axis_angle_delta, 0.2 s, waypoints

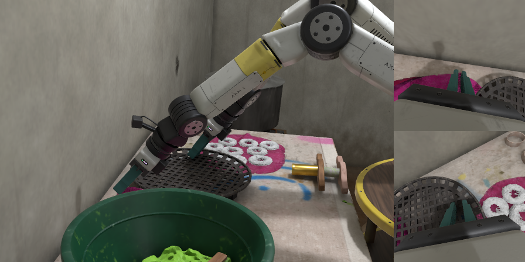R 732 -262 49, 53 -17 -83, -30 -96 0, 21. L 867 53 67, 63 -5 -78, -8 -100 0, 9. Camera 534 1082 600, 13 -93 -33, -99 -16 4

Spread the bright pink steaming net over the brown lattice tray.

right position: 0.0 0.0 0.0
left position: 0.0 1.2 1.7; gripper: 0.5
